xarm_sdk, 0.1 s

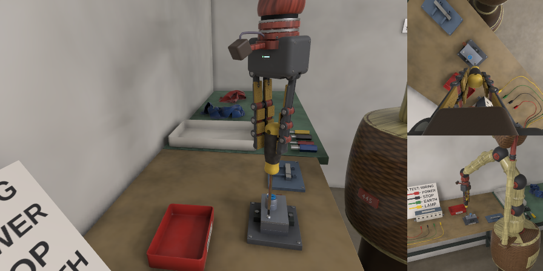R 525 54 228, -1 0 -100, -35 94 0, 31. Camera 753 448 412, -22 -91 -36, -97 25 -4
arm.set_servo_cartesian([525.5, 53.9, 228.4, 180.0, -0.6, -159.8])
arm.set_gripper_position(198)

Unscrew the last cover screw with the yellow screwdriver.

arm.set_servo_cartesian([523.3, 54.5, 222.7, 180.3, 0.0, -158.8])
arm.set_gripper_position(0)
